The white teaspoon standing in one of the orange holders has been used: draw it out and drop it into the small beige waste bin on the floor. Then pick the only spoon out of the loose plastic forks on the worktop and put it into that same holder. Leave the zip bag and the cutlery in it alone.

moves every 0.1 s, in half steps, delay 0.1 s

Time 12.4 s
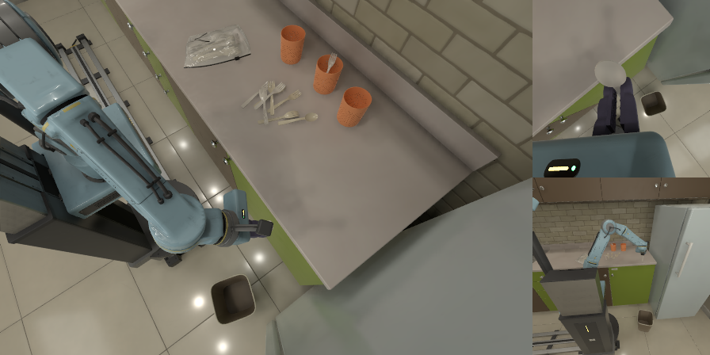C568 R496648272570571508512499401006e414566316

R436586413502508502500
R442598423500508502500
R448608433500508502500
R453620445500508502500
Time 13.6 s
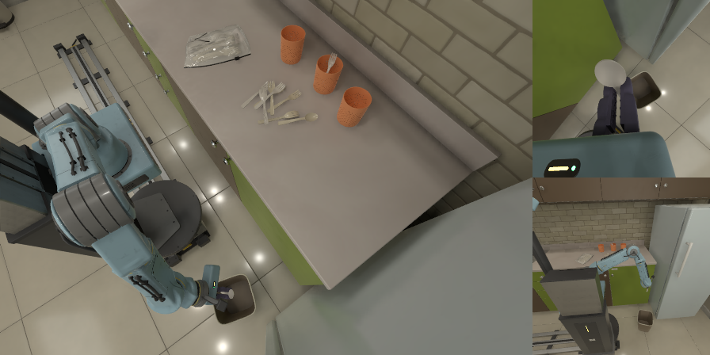C568 R472727243568573494491501400006e429614275

R482636484500510500500e511620462
R482634484498510500500e507622470
R480638484500510502500e501626476
R482634484500510502500e496626482
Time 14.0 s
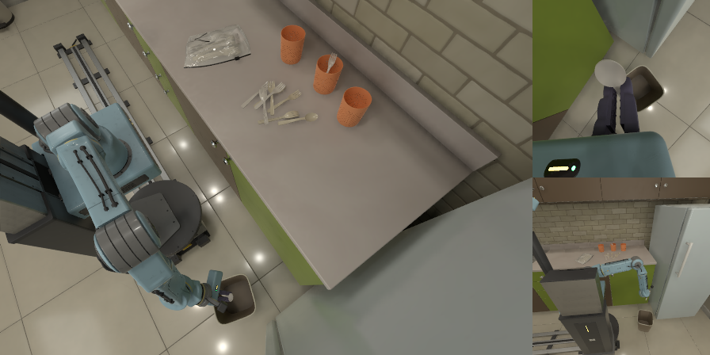C568 R467757239567574489484500401006e431641268

R482636484500512500500
R482636486500512500500
R480636486500510500500
R482632484498510500500e464634509
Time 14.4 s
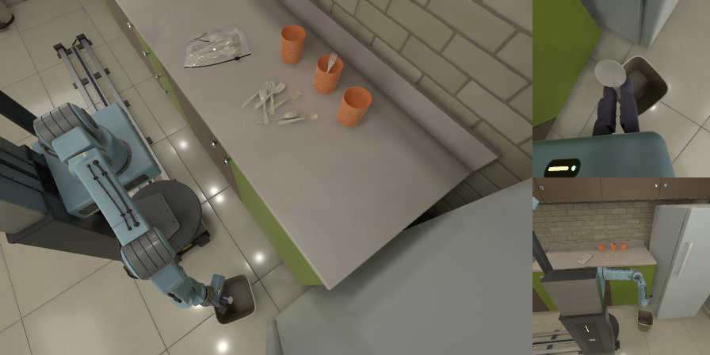C568 R463787236565574484476500403006e427671267

R482626484500510500500
R484614486500510502500
R488592488500508502500
R492568492500506500500
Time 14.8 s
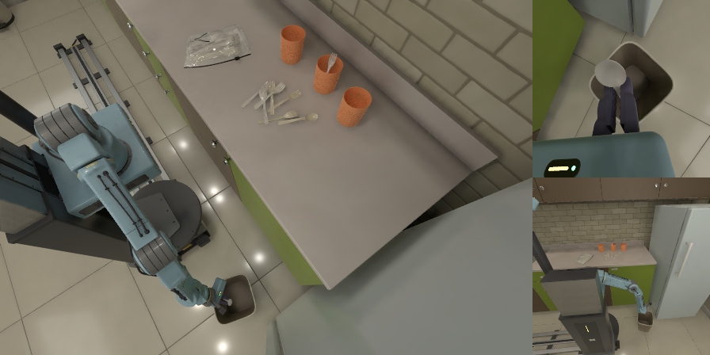C568 R460812233563575480469500405006e418698273

R496538494498504500532
R498516496
R500504500500500500500
hold
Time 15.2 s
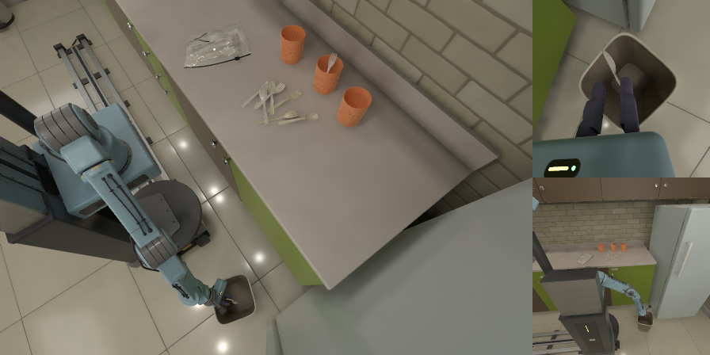C568 R459817232563575478468500405033e415705275

hold
hold
hold
hold
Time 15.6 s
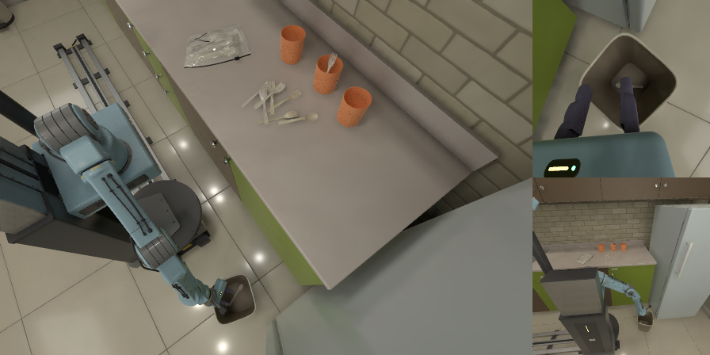C568 R459817232563575478468500405038e415705275

hold
hold
hold
hold
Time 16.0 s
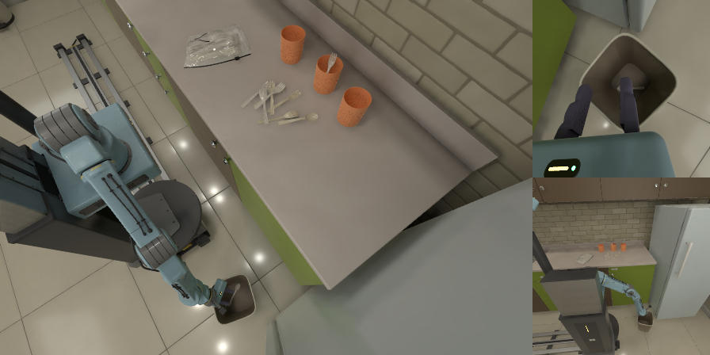C568 R459817232563575478468500405038e415705275

hold
R502498500
R504482502500498500500
R506460504500496500500
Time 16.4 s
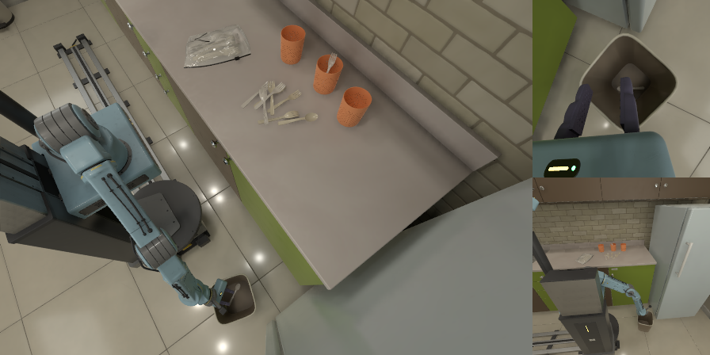C568 R459815232563575479468500405038e417703274

R510434508500496500500
R514408512500494500500e539396467
R518384512500492500500e539370469
R518374514502490502500e538362479
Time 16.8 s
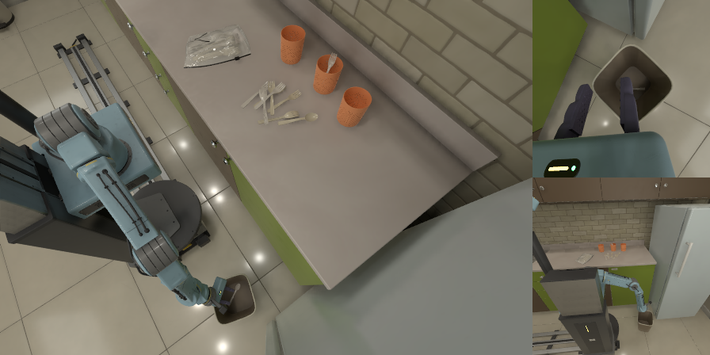C568 R462797234564574481472500404038e425681268

R522364515500488502500
R520364518500488500500
R522362515500490500500
R522364515502490502500e512362514
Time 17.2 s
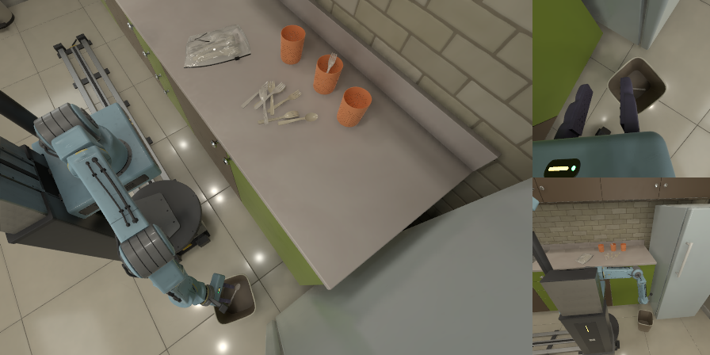C568 R466767238565575486480499402038e432651268

R520362516502490502500e502362518
R518364516500490500500e499370526
R522362515500488500500e495372534
R522362515500488502500e487376538
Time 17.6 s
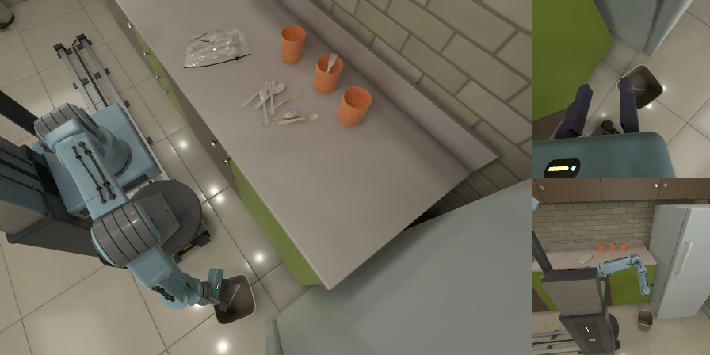C568 R471737242565575492488500401038e432622274

R518364516500490502500e479382543
R520364516500490502500e473386547
R520364516502490502500
R520364516502490500500
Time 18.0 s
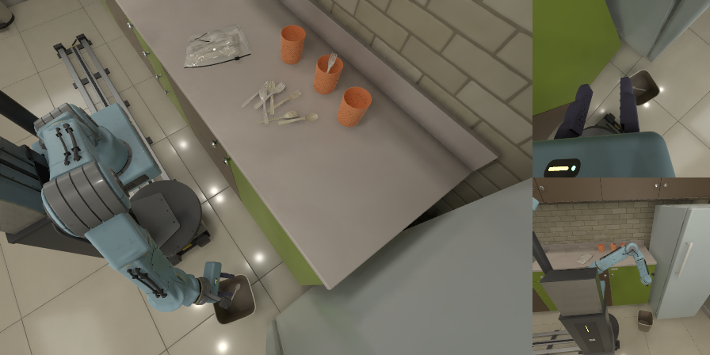C568 R474711245565576496495499400038e428603281

R523364521500490500500
R525368531500490502500
R525376545500490502500
R527380561500488502497
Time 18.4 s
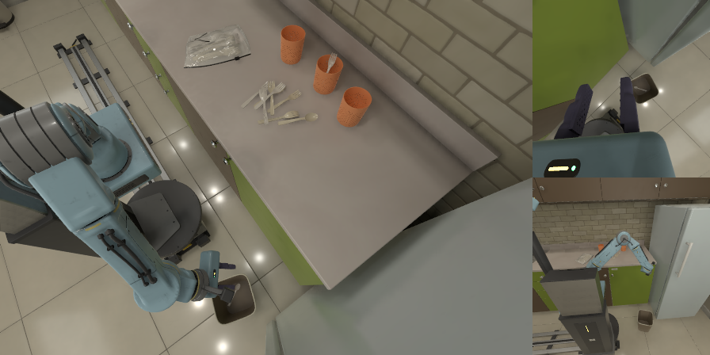C568 R479682251565576501502500400038e421583294

R530396581500488502500
R532414595500490500497
R535434613500492500500
R533454623500492500500
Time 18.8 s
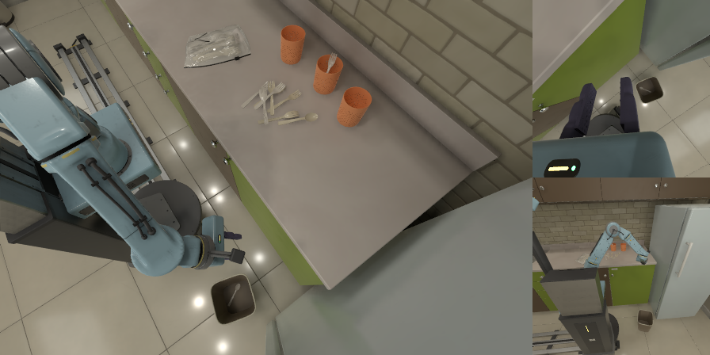C568 R486660270564576506510500401033e414569311

R531476631500492500500
R529490631500494500495
R529502637500496500500
R529512637500496500500
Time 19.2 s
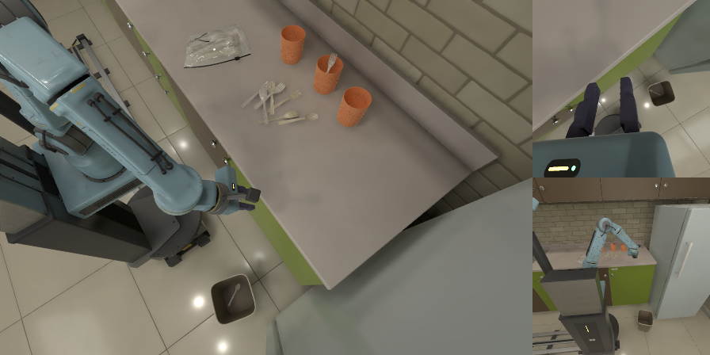C568 R493656303564577510515500401028e410561329

R527514637500496500500
R527514633500496500496
R527514637500494500500
R525516633500496500497
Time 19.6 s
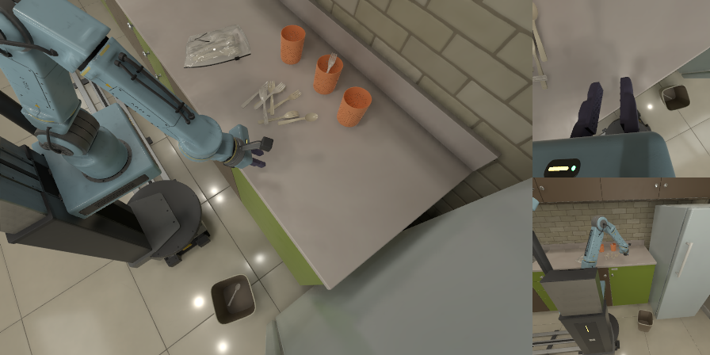C568 R498659329563577511518500402024e411561337

R527516635500496500500
R525514629500496500500
R523512615500496500500
R520510602500496500500
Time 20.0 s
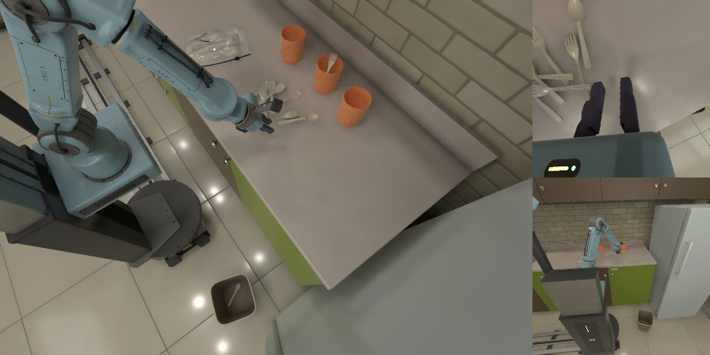C568 R503662358563577513521500402021e416563350

R516506574
R509504546500498498497
R505502524
hold
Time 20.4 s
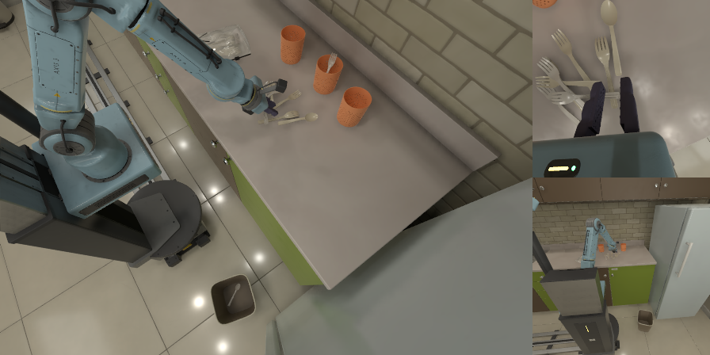C568 R506664372563577514522500403019e418565360

hold
hold
hold
hold
R506510500
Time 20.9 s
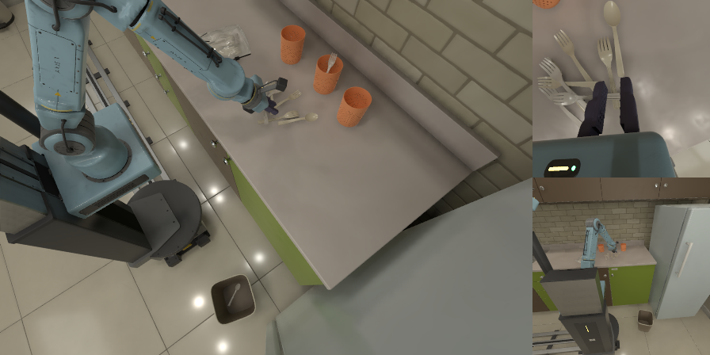C568 R506664373563576514522500403018e418566361

R514524502500502500500
R524542505
R530552505500502500500
R528552503
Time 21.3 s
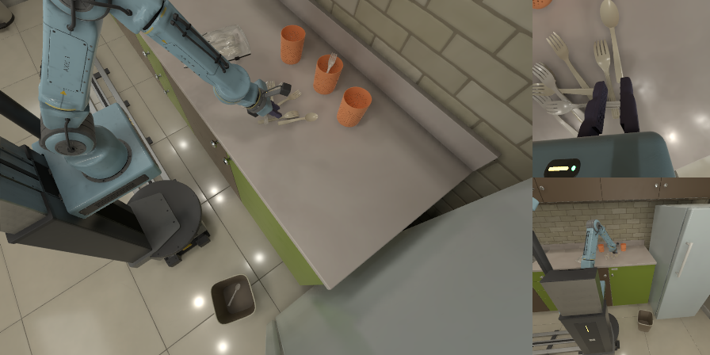C568 R510672374563577514521500402018e425572367

R520544504500502500500
R512534504
R506526500
R502522500
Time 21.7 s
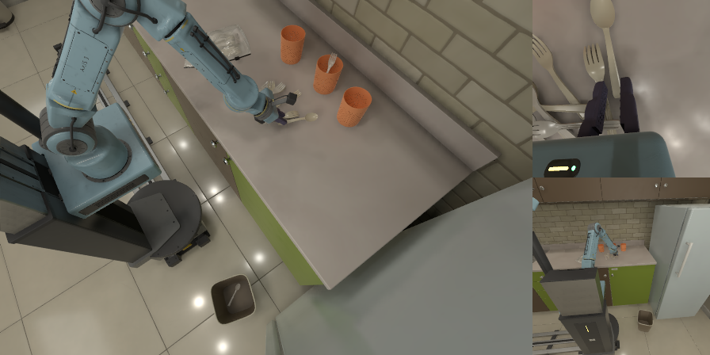C568 R514680374563577513520500402018e430578373

R502520502500500500482
R502510504
R498504506
R498500506
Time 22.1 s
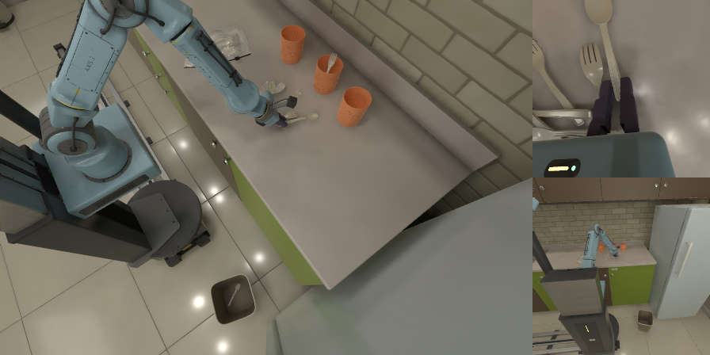C568 R514682375563577513520500402010e432580374

R500498504
R500484500
R500470498
R500454500
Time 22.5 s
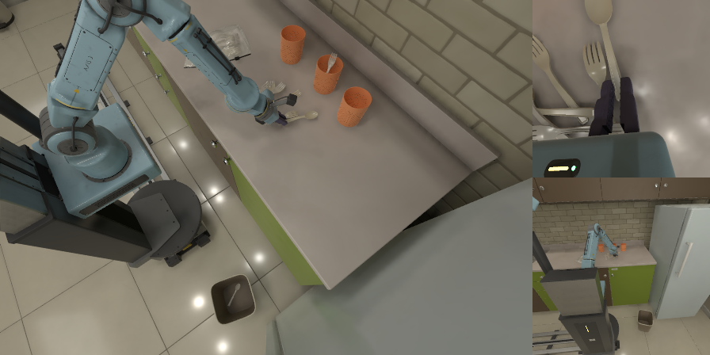C568 R514680375563577513520500402009e431579374

R500448500
R500452500
R502464500
R502480500
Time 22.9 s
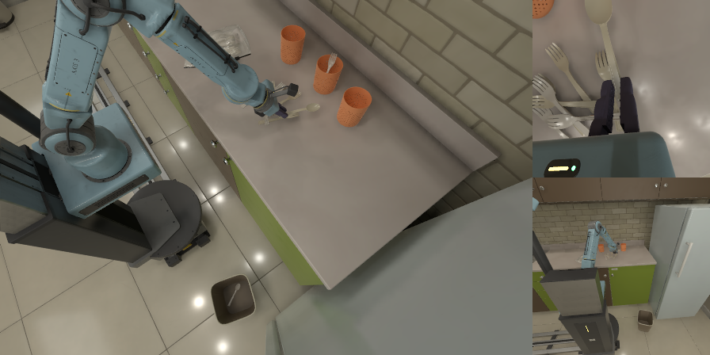C568 R514669375563577513520500402009e426571364

hold
hold
hold
hold
R504494502506508502500
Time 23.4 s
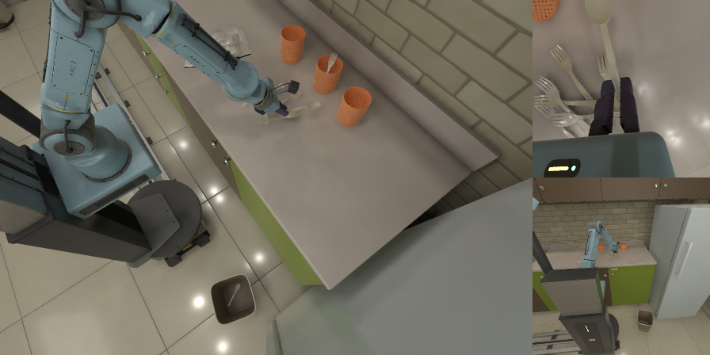C568 R514668375563577513520500402009e426571363

R510484504514516502500
R516470504524528501500
R522460505530536503500
R528450507538544505500
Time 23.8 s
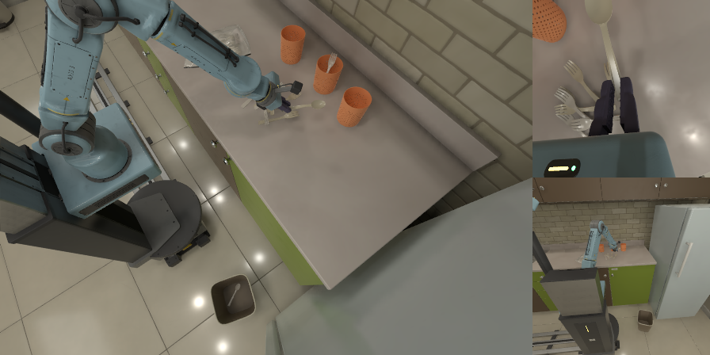C568 R517663376564576513501516401009e426570355

R532446507542548505500
R532446509542550505500e498498482
R532446509542550505500e498498494
R532446509544550505500e500500498
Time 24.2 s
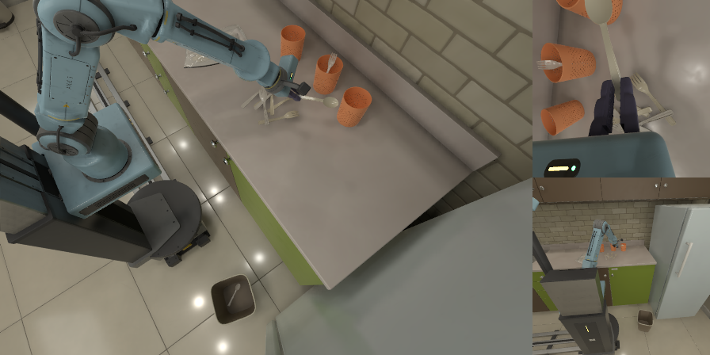C568 R523652378565575513469542415009e426569350

R532448509544550505500e502500502
R536450511544550505500e504504508
R538454511544548505500e508508514
R540458511546548505500
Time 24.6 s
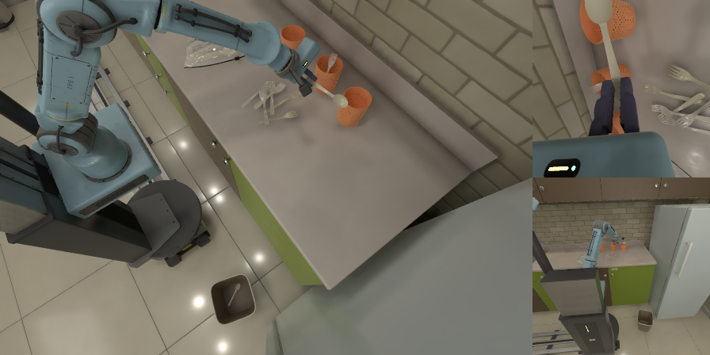C568 R531641380567573513440563451009e426570350

R542460511546550505500
R544464513544550505500
R546468513546548505500
R548474513546546505500
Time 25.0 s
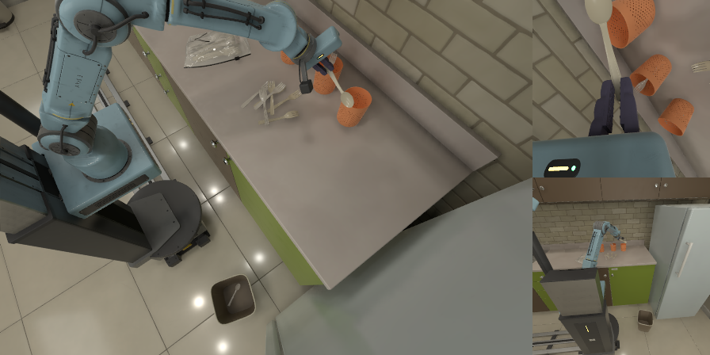C568 R541632383568572514427568506009e431574355

R550478513546548505500
R554482517546548505500
R556484517546548505500
R556488515546546505500
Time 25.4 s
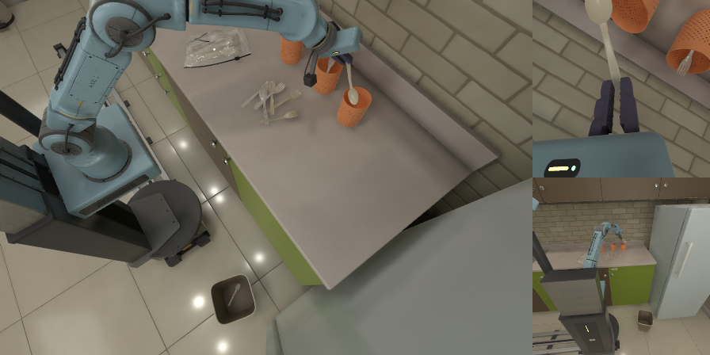C568 R551628386570570514433557549009e436580359

R556488517546546505500
R552490515542542505500
R544490513536536503500
R532494509528526501500
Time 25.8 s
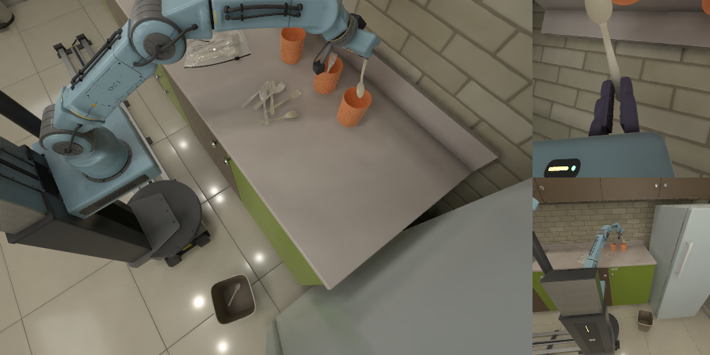C568 R564625390571569514456529585009e448596366

R522496507518516502500
R510498502508508502500
hold
R500498500
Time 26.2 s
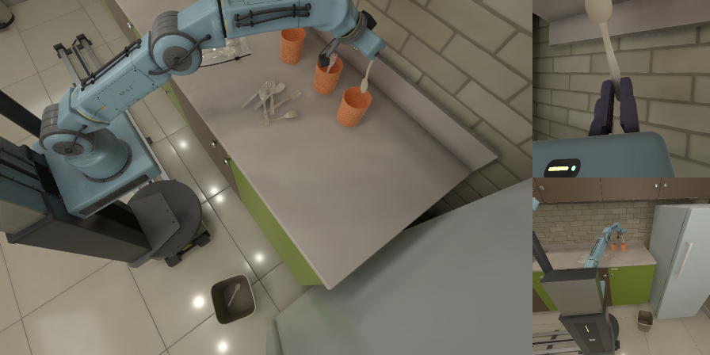C568 R567625391572568514463521590009e452602367

hold
hold
R500514498
R502530498500500502500
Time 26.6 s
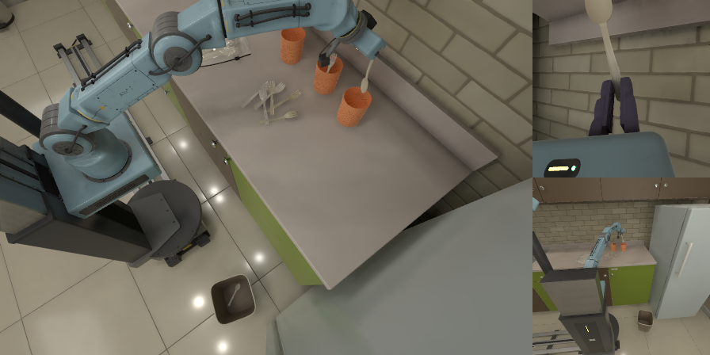C568 R567625391572568514463521590009e452602367

R504548498498500504500
R504560496498500506500
R504566496498500508500
R504568494498502508500
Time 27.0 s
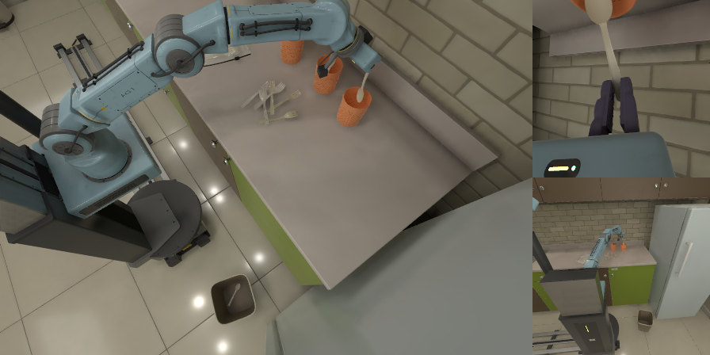C568 R568638390569572513462520590009e453605366

R504564496498500506500
R502554498500500504500
R500546498
R500536500
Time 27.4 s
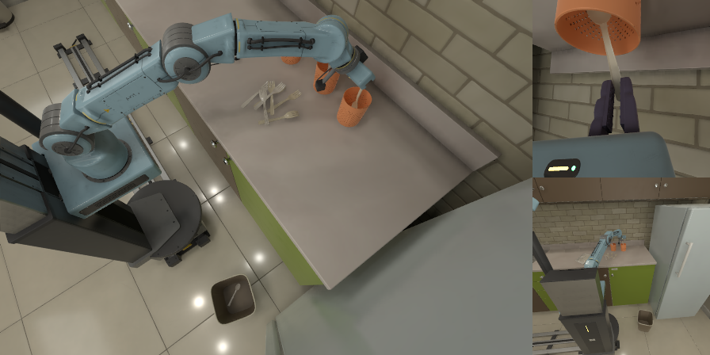C568 R568650389566574513461519590009e455608366

R500526498
R500522500
R500514500
hold
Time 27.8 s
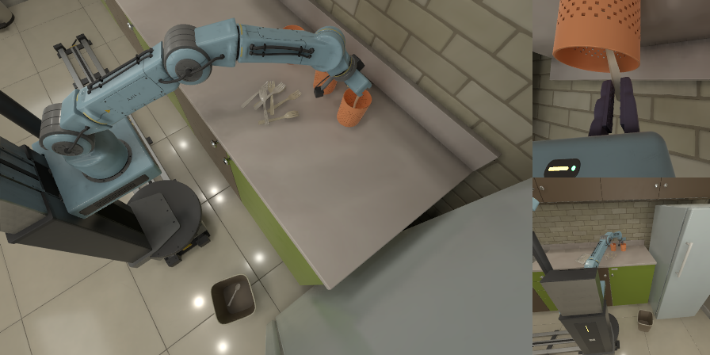C568 R568655389566574512461519590009e455609367

hold
R500500500500500502517
hold
hold
hold
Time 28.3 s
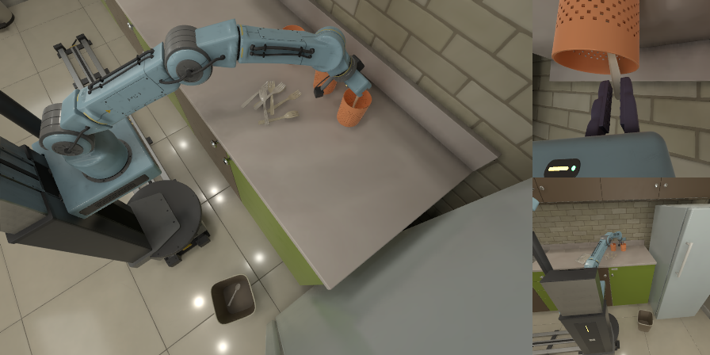C568 R568655389566575512461519590023e456610367

R498498500
R490486498
R480472498
R470458499
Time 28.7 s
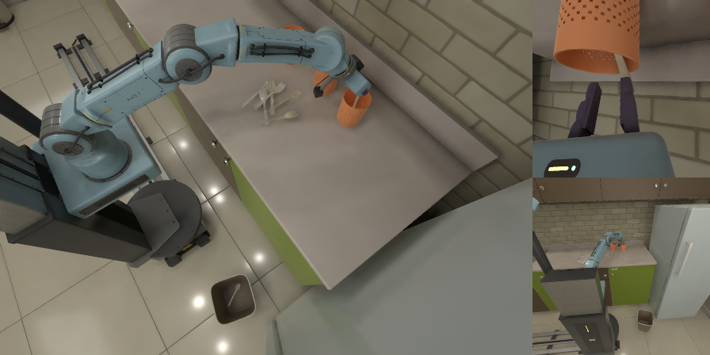C568 R567653389566574512461519590026e454605366

R462450499498500500515
R454440495
R448436493500500500535
R444432489
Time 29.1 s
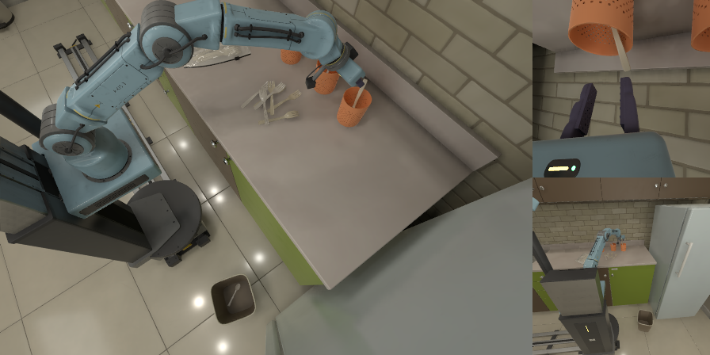C568 R558641388566574512461520590045e444590366

R446438491500500500520
R458454493
R472468495
R488486498
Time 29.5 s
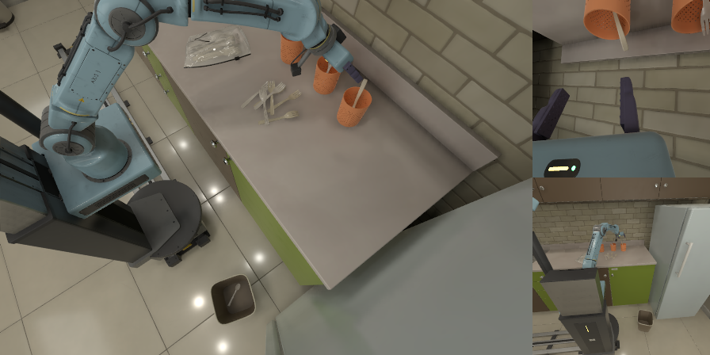C568 R548629386566574512462520590072e435579364

hold
R500500500
hold
hold
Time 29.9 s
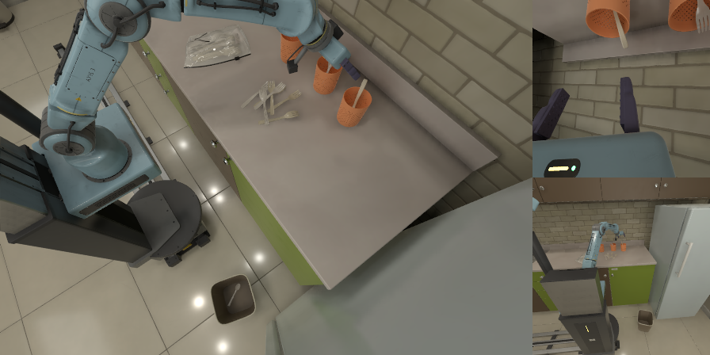C568 R547628386566574512462520590072e434579364

hold
hold
hold
hold
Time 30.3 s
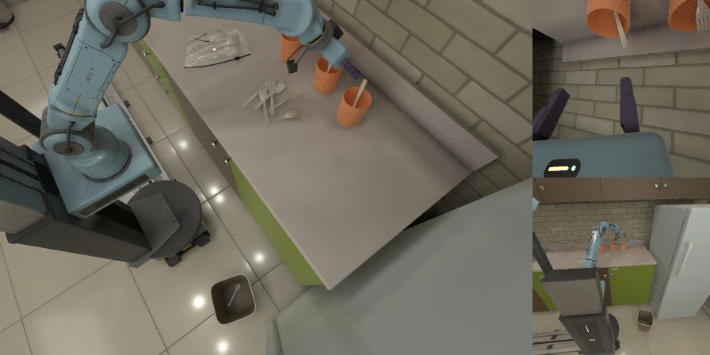C568 R547628386566574512462520590072e434579364

hold
hold
hold
hold
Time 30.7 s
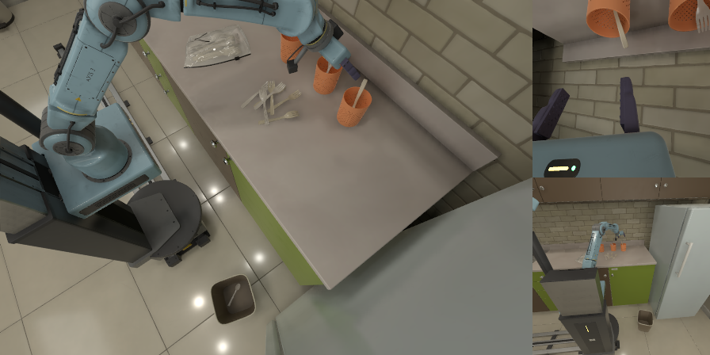C568 R547628386566574512462520590072e434579364

done
